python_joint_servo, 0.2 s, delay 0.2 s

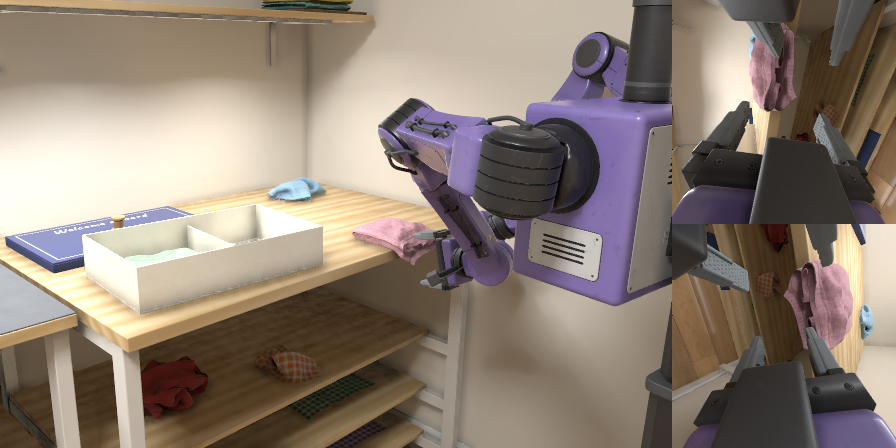R joints 123 16 8 116 -46 47 -100, 548 -161 -9, 70 42 -58, 60 9 80, 60. L joints 97 -13 40 95 -131 -99 86, 533 -69 0, 96 -10 -25, -26 -4 -97, 94. Torso joints 687. Base. Camera -427 904 455, 77 -58 -27, -60 -80 1
right.servo_j([2.141, 0.287, 0.139, 2.025, -0.797, 0.818, -1.751])
right.gripper.move(0.060)
left.servo_j([1.690, -0.228, 0.699, 1.654, -2.280, -1.735, 1.496])
left.gripper.move(0.094)
torso.move(0.687)
base.move(0.000, 0.000, 0.000)

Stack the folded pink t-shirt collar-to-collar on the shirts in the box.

right.servo_j([2.007, 0.220, 0.079, 2.006, -0.926, 1.344, -2.003])
left.servo_j([1.689, -0.229, 0.699, 1.653, -2.280, -1.736, 1.497])
